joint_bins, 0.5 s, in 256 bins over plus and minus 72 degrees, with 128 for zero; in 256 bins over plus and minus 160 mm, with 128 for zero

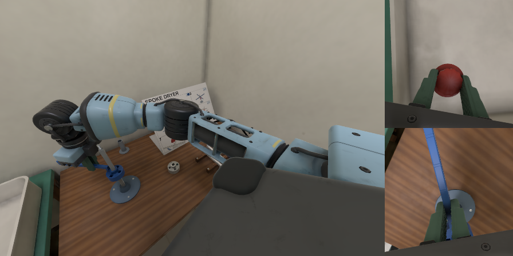R joints 114 10 -80 62 -100 91 17, 629 -50 910, 7 4 -100, 56 -83 1, 9. L joints 123 74 -93 101 -89 66 0, 554 417 935, 37 -18 -91, -45 -89 -1, 34. Torso joints 381. Base. Head -50 38. Camera 179 -66 1297, 51 -60 -61, -76 -65 0

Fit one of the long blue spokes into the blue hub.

127 128 127 128 127 127 128 0 128 128 128 128 128 128 128 51 128 128 128 128 128 128
